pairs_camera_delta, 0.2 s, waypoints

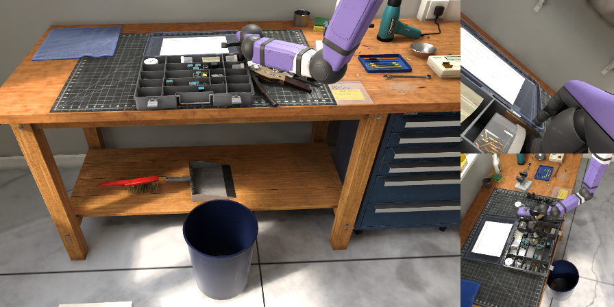R 42 -379 1473, -2 47 88, -6 -88 47, 0, tips 15 35 122, 16 63 122, 6 34 79, -8 30 71, -17 31 64. Camera 1594, 0 -77 -64

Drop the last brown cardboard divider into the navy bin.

position x=+0 y=-5 z=-3 rotation rx=+0.1 ry=+0.0 rz=+0.0 grip=+1 thumb thumb_x=+0 thumb_y=+6 thumb_z=-2 index index_x=+0 index_y=-3 index_z=-1 middle middle_x=+0 middle_y=+0 middle_z=+0 ring ring_x=+0 ring_y=+0 ring_z=-1 little little_x=+1 little_y=+0 little_z=+0
